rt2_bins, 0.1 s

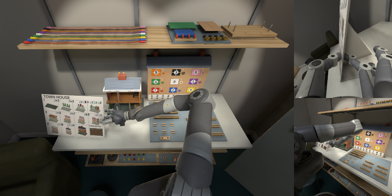R 656 259 123, 31 91 -27, 78 -40 -48, 0, tips 0 -15 175, 30 99 175, 0 6 176, -30 97 175. Base. Camera 18 133 891, 68 -21 -70, -30 -96 0

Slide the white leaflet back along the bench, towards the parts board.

0 125 119 128 128 128 128 255 128 128 128 128 128 128 128 128 128 128 126 129 128 128 128
